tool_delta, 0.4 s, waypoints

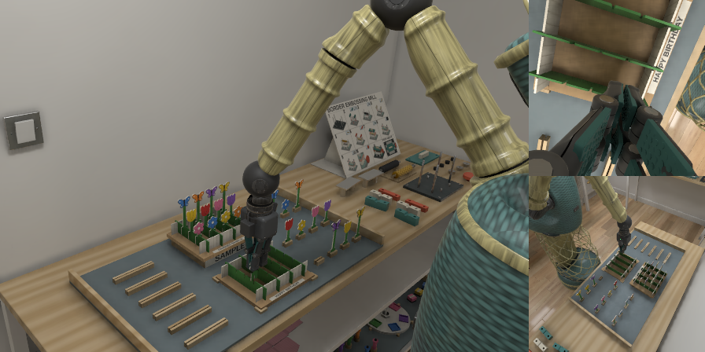R 18 717 1033, 0 100 1, 71 0 -70, 2. Base. Camera 833, 2 42 91, 100 -5 0

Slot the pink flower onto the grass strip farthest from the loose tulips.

R500500510500500500498 B500500500
